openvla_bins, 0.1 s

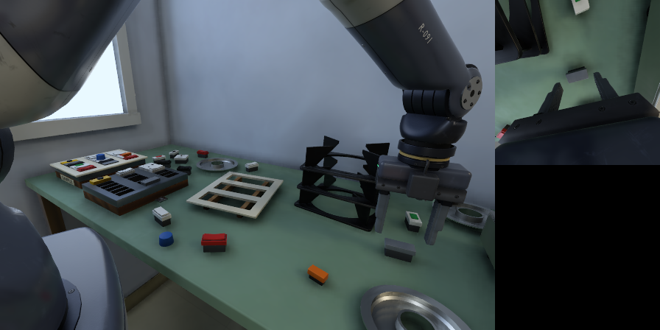R 266 110 398, -1 95 32, 90 15 -42, 63. Base. Camera 1085, 1 -95 -32

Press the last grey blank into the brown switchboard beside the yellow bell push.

128 129 129 128 128 128 145 128 128 128
